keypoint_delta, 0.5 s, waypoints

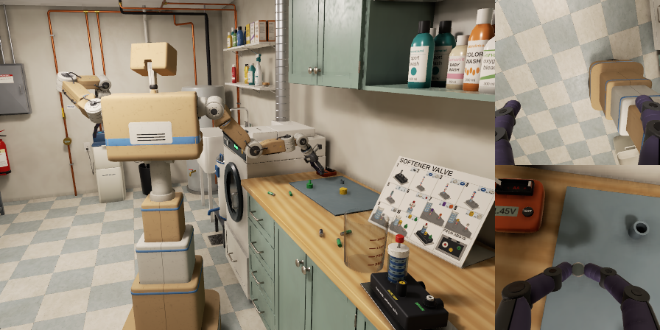R 394 582 1991, 52 83 22, 39 0 -92, 11, tips 0 -13 146, 0 14 146. L -819 367 2116, 0 100 0, 100 0 2, 126, tips 0 75 146, 0 -74 147. Base. Camera 642, -1 26 97, 100 2 0

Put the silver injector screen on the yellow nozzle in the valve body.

R496354423467476564475476598t500508497i500488495 L500500500500500501500500501 B500500500
